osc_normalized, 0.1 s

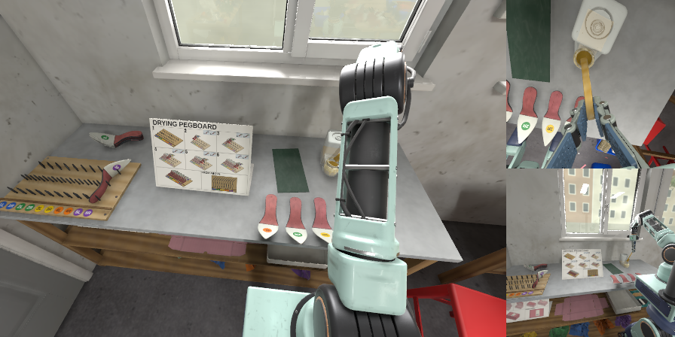R 618 -187 246, -12 -8 -99, 51 -86 0, 13. Base. Head 6 49. Camera -2 143 757, 66 7 -75, 10 -99 0

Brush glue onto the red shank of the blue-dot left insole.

[-0.003, 0.000, 0.009, 0.000, 0.000, 0.000, 0.87, 0.000, 0.000, 0.000, 0.000, 0.000]
